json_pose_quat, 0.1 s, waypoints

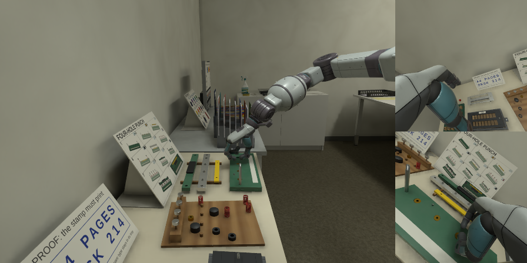R 615 -521 42, 1 -1 -100, 100 -3 1, 3, tips 24 41 133, 27 75 136, 8 54 93. L 725 148 589, 0 0 -100, -99 -12 0, 119, tips 22 14 152, 30 -130 154, 6 -130 154. Camera 868 541 479, -7 -96 -26, -100 8 -4
{"right": {"position": [0.615, -0.521, 0.042], "rotation": [0.005, 0.718, 0.696, 0.001], "gripper": 0.003, "thumb": [0.024, 0.041, 0.133], "index": [0.027, 0.075, 0.136], "middle": [0.008, 0.054, 0.093]}, "left": {"position": [0.725, 0.148, 0.589], "rotation": [0.001, -0.747, 0.664, 0.001], "gripper": 0.119, "thumb": [0.022, 0.014, 0.152], "index": [0.030, -0.130, 0.154], "middle": [0.006, -0.130, 0.154]}}

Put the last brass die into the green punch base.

{"right": {"position": [0.626, -0.494, 0.070], "rotation": [0.005, 0.756, 0.654, 0.001], "gripper": 0.000, "thumb": [0.024, 0.044, 0.133], "index": [0.027, 0.070, 0.136]}, "left": {"position": [0.725, 0.149, 0.590]}}
